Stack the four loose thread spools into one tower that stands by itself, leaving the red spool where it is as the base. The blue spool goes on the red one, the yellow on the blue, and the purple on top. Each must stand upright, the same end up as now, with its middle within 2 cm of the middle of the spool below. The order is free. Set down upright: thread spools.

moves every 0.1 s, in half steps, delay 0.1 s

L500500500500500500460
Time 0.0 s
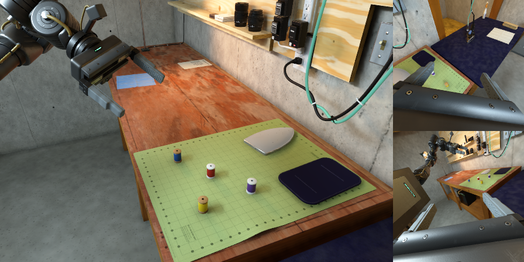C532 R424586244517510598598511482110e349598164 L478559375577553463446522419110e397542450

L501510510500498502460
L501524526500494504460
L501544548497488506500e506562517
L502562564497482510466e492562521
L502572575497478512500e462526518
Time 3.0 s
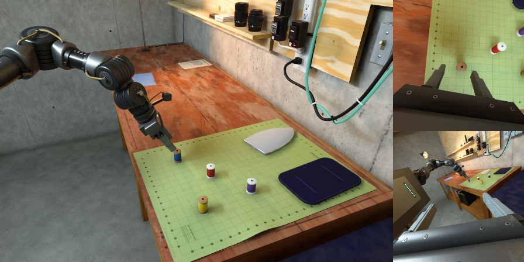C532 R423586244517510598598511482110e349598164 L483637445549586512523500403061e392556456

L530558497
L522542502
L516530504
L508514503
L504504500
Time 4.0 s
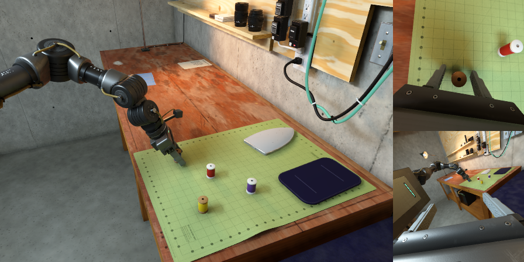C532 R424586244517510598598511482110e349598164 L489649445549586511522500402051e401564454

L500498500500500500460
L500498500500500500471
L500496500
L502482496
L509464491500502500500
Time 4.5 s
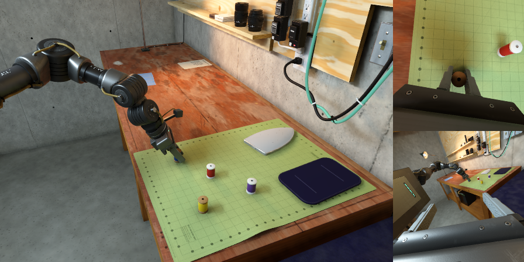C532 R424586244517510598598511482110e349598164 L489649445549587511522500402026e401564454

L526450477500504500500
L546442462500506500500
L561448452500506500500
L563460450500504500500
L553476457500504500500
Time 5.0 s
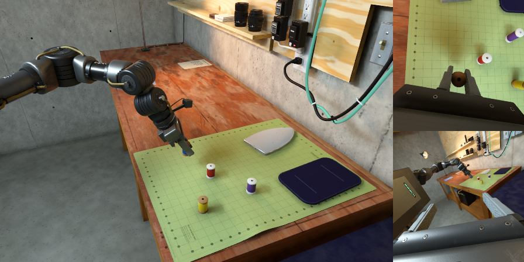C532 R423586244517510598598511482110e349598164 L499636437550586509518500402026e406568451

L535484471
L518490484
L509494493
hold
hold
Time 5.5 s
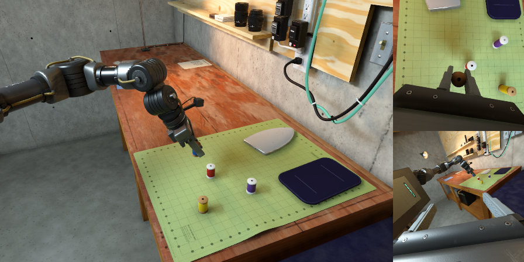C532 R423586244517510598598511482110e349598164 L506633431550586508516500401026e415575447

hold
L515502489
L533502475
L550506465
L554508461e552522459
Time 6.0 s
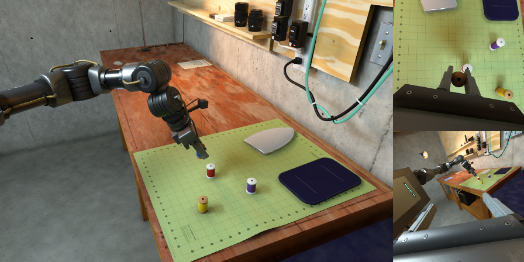C532 R423586244517510598598510482110e349598164 L510634428550586508516500401026e419578444

L541514470
L522518484
L507520495
L500516498500500500534
L500510500
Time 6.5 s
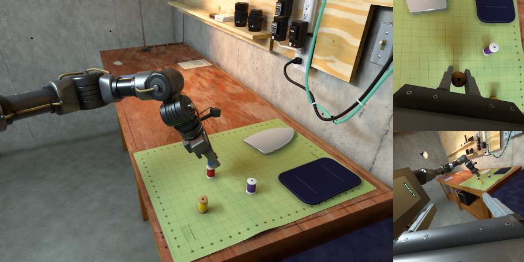C532 R423586244517510598598511482110e349598164 L518638423550586508516500401026e427582438

hold
hold
hold
L500502500
hold
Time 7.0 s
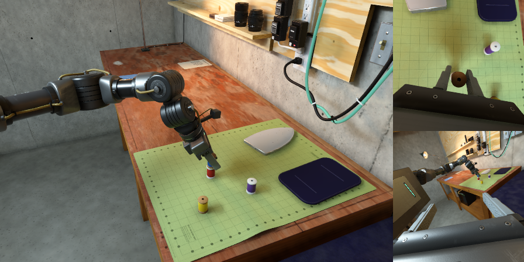C532 R423586244517510598598511482110e349598164 L518639423549587508516500401042e427582437

hold
hold
hold
hold
L482490496
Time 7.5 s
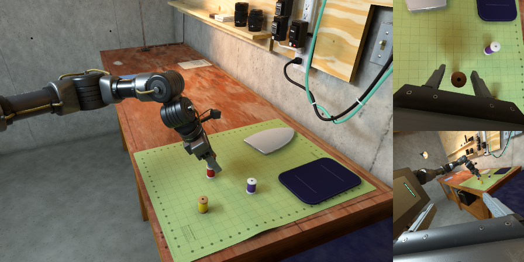C532 R423586244517510598598511482110e349598164 L518639423549587508516500401060e427582437

L463478492
L441466484500504500500
L433460469500508500500
L439466446500512500500
L456478423500516500500
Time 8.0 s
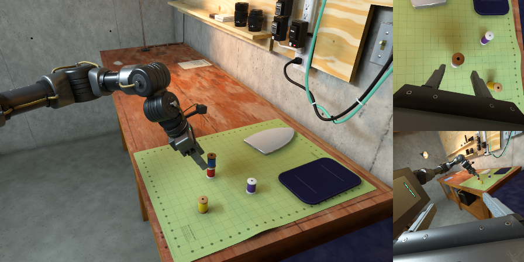C532 R423586244517510598598510482110e349598164 L506632418550586507513500401060e421578443

L475490407500520502500
L488498396500520502500e535508475
L494500397498518500500e539498470
L493500409498516500500e535494471
L493500433e528492477
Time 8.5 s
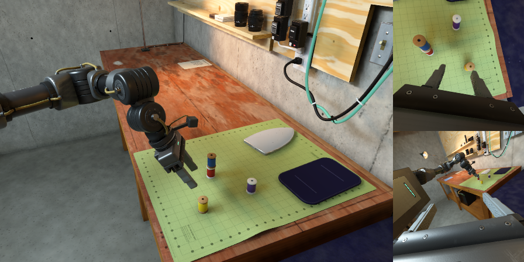C532 R424586244517510598598511482110e349598164 L501630395551586499497500400060e425578439

L494500457500506502500e522492480
L498500478e511490493
L499500488500502500500
L500500496
hold
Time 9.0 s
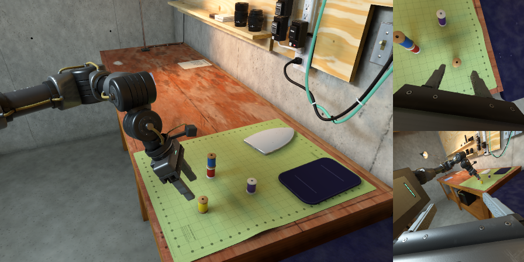C532 R424586244517510598598511482110e349598164 L500630386550586497493500400060e429576436

hold
L508514503
L518532504e502500498
L528552503
L536560502
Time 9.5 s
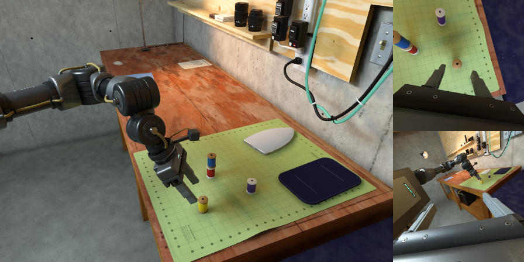C532 R423586244517510598598511482110e349598164 L502634387550587497493500400060e430577435

L534560501
L528550501
L520536500
L514526499
L508514501
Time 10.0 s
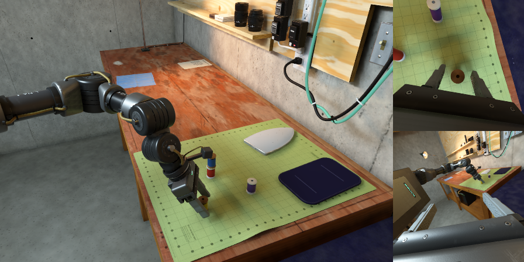C532 R424586244517510598598511482110e349598164 L509647387550587497493500400060e432581432

hold
hold
L498498500500500500460
L500500500500500500460
L500500500500500500460
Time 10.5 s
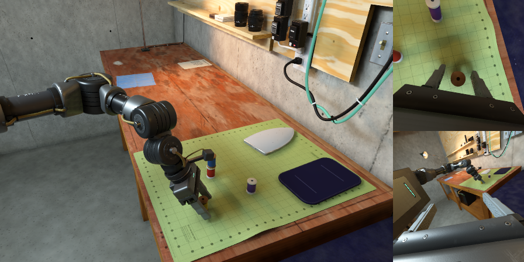C532 R423586244517510598598511482110e349598164 L510648387550586497493500400060e433582432

L500500500500500500460
L500498500500500500460
L500498500500500500471
L500496500
L500482500500498500500
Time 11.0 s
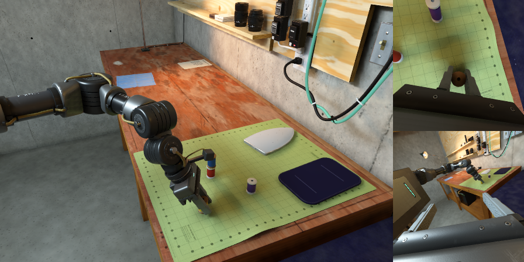C532 R423586244517510598598511482110e349598164 L510648387550587497493500400027e433582432

L502464504
L504440517500492500500
L507424533500486500500
L513418554500480500500
L517426570500476500500e497462506
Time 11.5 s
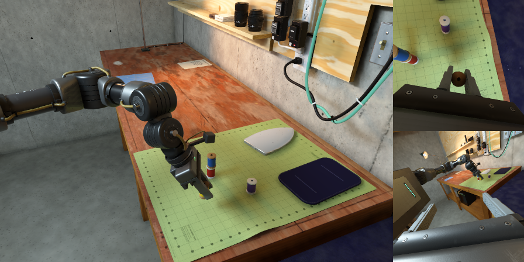C532 R423586244517510598598511482110e349598164 L511636391550586500500500400026e433578432

L520438576500478500500e495458506
L519452572500482500500e493468505
L514468558502488500500e494482503
L508480539502494500500
L506490521
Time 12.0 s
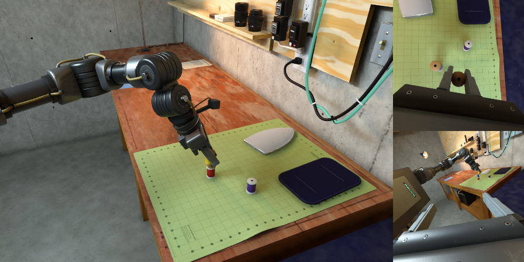C532 R423586244517510598598511482110e349598164 L516623408549587508515500401026e431570434

L503494508
L502498502
hold
hold
hold
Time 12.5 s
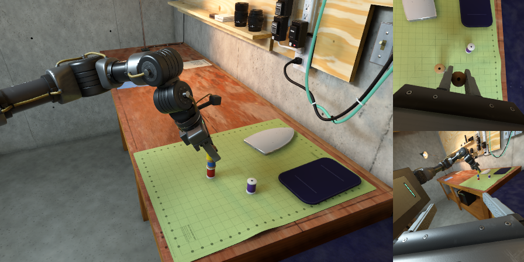C532 R423586244517510598598511482110e349598164 L516622410549587508516500401026e431570434

L500500518
L502502538
L504506557
L506510559
L504514545
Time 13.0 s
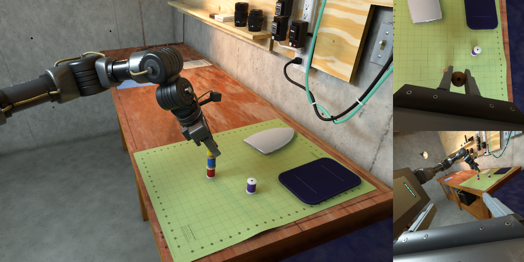C532 R423586244517510598598511482110e349598164 L517623418549587508516500401026e429570436

L502518524
L499520508
L500516500500500500534
L500510500
hold
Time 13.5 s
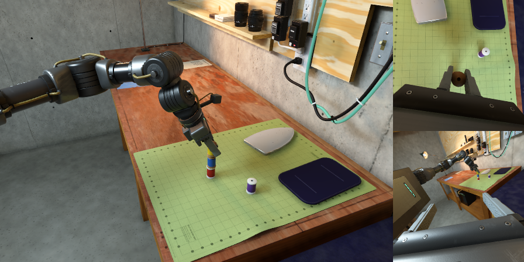C532 R424586244517510598598511482110e349598164 L518627423549587508516500401026e427571438

hold
hold
hold
hold
hold
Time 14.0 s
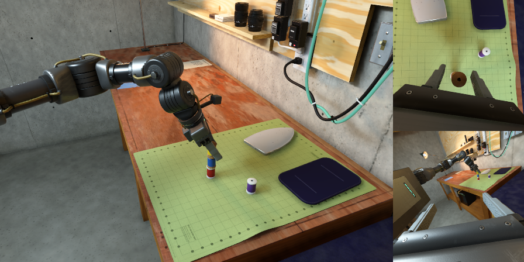C532 R424586244517510598598511482110e349598164 L518627423549587508516500401060e427572438

L500476500
L500450498
L507426491500496498500
L514420479500494498500e525462474
L532438461500492498500e540452458
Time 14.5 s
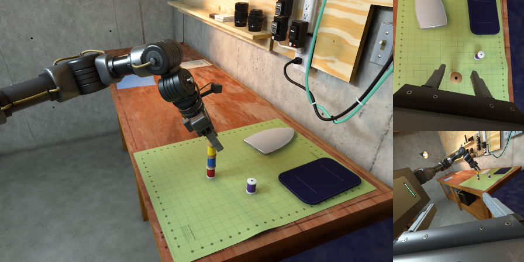C532 R423586244517510598598511482110e349598164 L519617422550586509517500401060e429569436

L550466445502488498500e546452444
L559510438502486496500e550468439
L559544436502486496500e548492439
L545572448500486496500e541518450
L534584461500488496500e532530461
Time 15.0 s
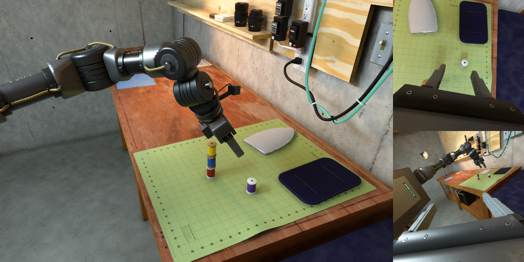C532 R424586244517510598598511482110e349598164 L531616408551585515527501404060e440561423

L521572476500492496500
L514552485500496498500
L507528491
L503512494
L498504498
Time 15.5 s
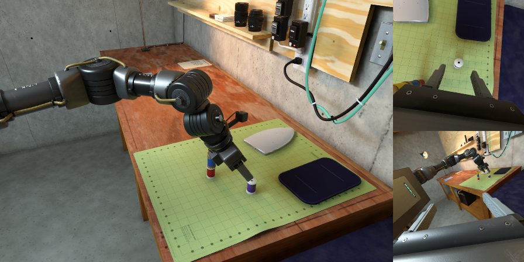C532 R424586244517510598598511482110e349598164 L535630403551584518533500405060e445566416

hold
hold
hold
hold
L510514503
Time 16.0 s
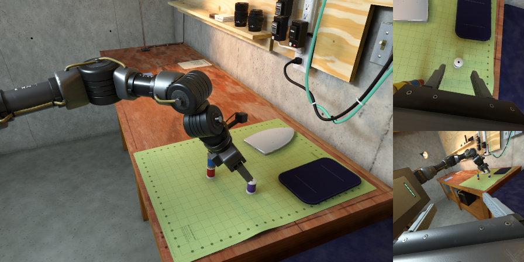C532 R424586244517510598598511482110e349598164 L535630402551584518532500405060e445567416

L519532508
L531552511
L537562514
L535558512
L529548511
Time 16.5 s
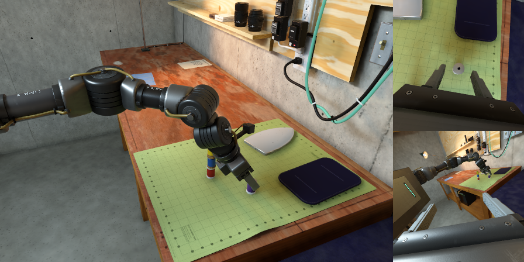C532 R424586244517510598598511482110e349598164 L542641405551584518532500405060e448571411

L521534508
L514524505
L508512503
hold
hold
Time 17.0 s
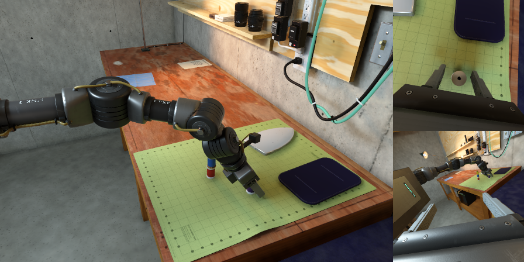C532 R424586244517510598598511482110e349598164 L546648406551584518532500405060e451576405

L500500500500500500460
L500500500500500500460
L500500500500500500460
L500498500500500500460
L500498500500500500462
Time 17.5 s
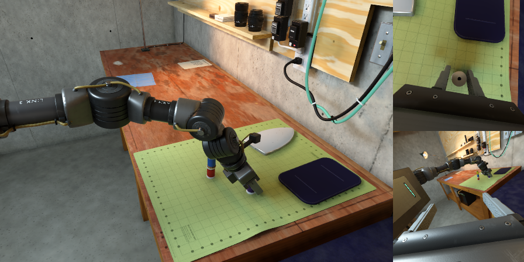C532 R424586244517510598598511482110e349598164 L546648406551584518532500405031e451576405

hold
L500496498
L500478498
L498454500
L496424502500504500500
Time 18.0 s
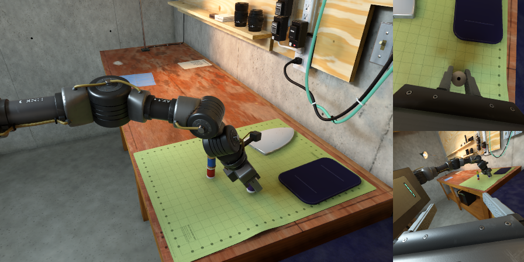C532 R424586244517510598598511482110e349598164 L546645406551584517532500405026e451576405

L492400501500508500500
L486386501500512500500
L478384500500512500500
L466392503500512500500
L451406505500512500500
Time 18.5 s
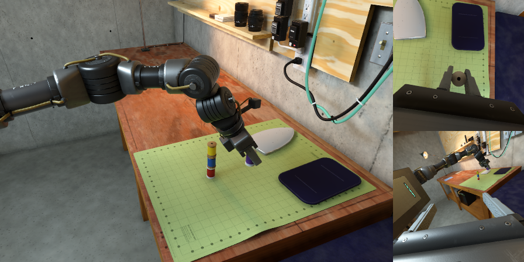C532 R424586244517510598598511482110e349598164 L543620406553584513524500403026e448563411

L433438509500512502500
L422470512500510502500
L431500511
L451514507
L472516503500502500500
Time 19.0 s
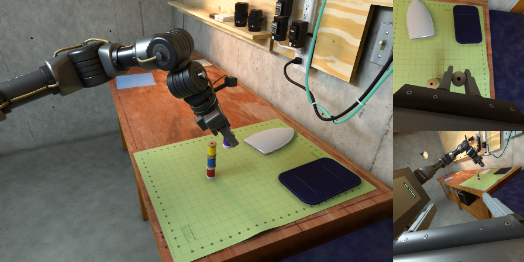C532 R423586244517510598598510482110e349598164 L527609409554584509517500401026e437560426

L488510501
hold
L498500500
hold
hold
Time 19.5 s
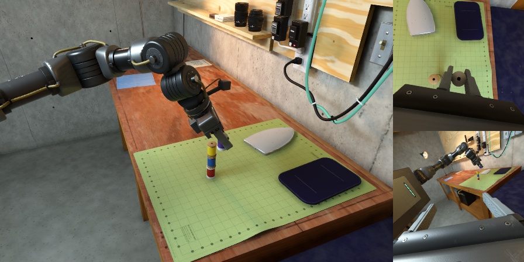C532 R423586244517510598598511482110e349598164 L524611409554584509516500401026e434561430

hold
L490500519
L482502538
L472504557
L469508563
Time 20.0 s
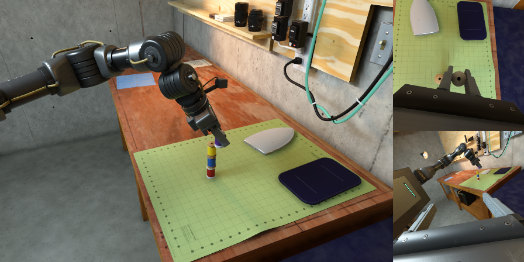C532 R424586244517510598598511482110e349598164 L522611414554584509516500401026e432562432

L477514550
L487520527
L495520510
L498518502500500502534
L500510500
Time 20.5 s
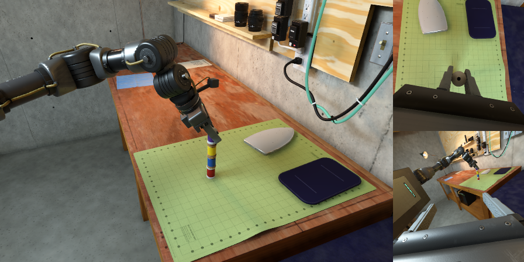C532 R424586244517510598598511482110e349598164 L518615423554584509516500401026e426565439

L500504500500500500500
hold
hold
hold
hold
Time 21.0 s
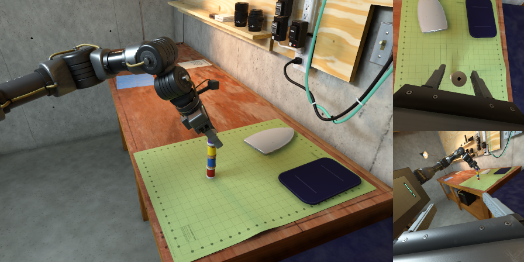C532 R424586244517510598598511482110e349598164 L518616423554584509516500401060e426566439

hold
L488484499
L478468498
L470454495
L467446493e485480509
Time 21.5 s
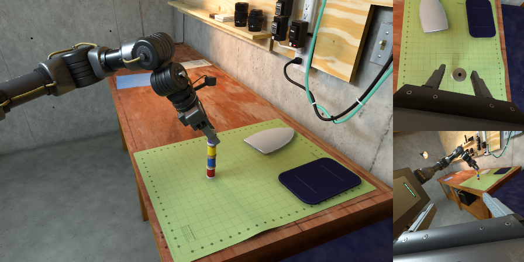C532 R424586244517510598598511482110e349598164 L515612423554584509516500401060e424565440

L467446493e483466508
L469452493e481460508
L472458495e481456506
L474460497e479456506
L476462498e479458504
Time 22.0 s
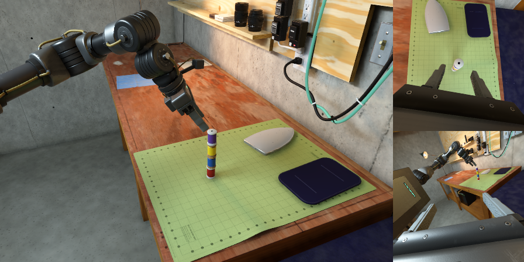C532 R423586244517510598598511482110e349598164 L507600421554584509516500401060e420557442

L476464498e479462504
L480472498e486472503
Le492484501
hold
hold
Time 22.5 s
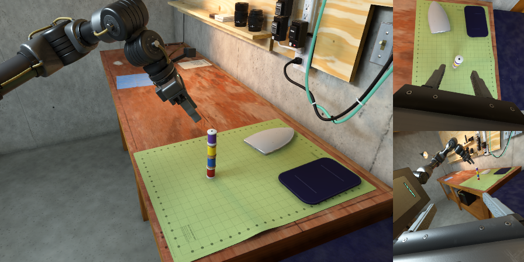C532 R423586244517510598598510482110e349598164 L503594420554584509516500401060e416550443

L500500500
hold
hold
hold
hold
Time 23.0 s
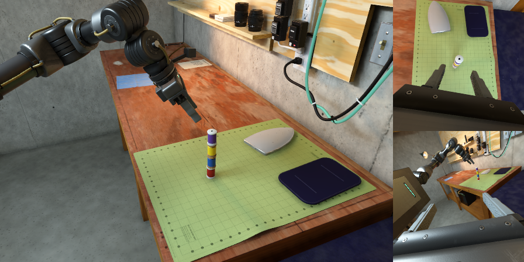C532 R423586244517510598598511482110e349598164 L503594420553584509516500401060e416550443

hold
hold
hold
hold
hold
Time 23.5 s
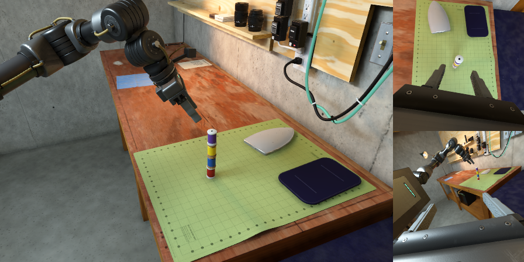C532 R423586244517510598598511482110e349598164 L503594420553584509516500401060e416550443

hold
hold
hold
